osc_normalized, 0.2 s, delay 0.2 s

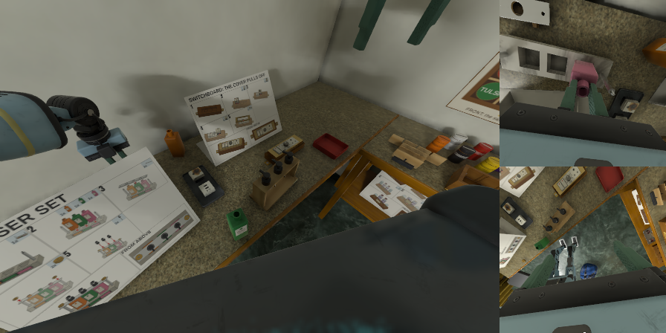R 438 -358 499, 0 0 -100, 0 -100 0, 110. L 622 303 143, 1 0 -100, 38 -93 1, 22. Base. Head -15 50. Camera 147 -20 583, 62 -17 -77, -26 -97 0

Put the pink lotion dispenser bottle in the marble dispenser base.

[0.000, 0.000, 0.000, 0.000, 0.000, 0.000, -1.00, 0.000, 0.002, 0.000, 0.000, 0.000, 0.000, 0.27, 0.000, 0.000, 0.000, 0.000, 0.000]
